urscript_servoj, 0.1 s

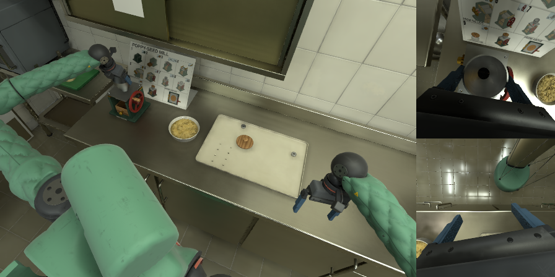R joints 104 79 -91 133 -65 107 -145, 469 -387 269, -29 0 -96, -36 92 11, 110. L joints 92 91 -87 110 -99 74 28, 672 666 220, 39 5 -92, 14 -99 0, 90. Torso joints 667. Base. Camera 35 -197 999, 55 28 -79, 51 -86 5
servoj([1.8108, 1.3841, -1.5845, 2.3152, -1.1381, 1.8686, -2.5363]) # right
rq_move(0) # right
servoj([1.6119, 1.5797, -1.5162, 1.9170, -1.7286, 1.2972, 0.4971]) # left
rq_move(46) # left
set_torso([0.667])
set_base([0.000, 0.000, 0.0000])

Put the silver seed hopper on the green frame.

servoj([1.6055, 1.5812, -1.5182, 1.9192, -1.7323, 1.2888, 0.4992]) # left
rq_move(69) # left
set_base([0.000, 0.000, 0.0001])
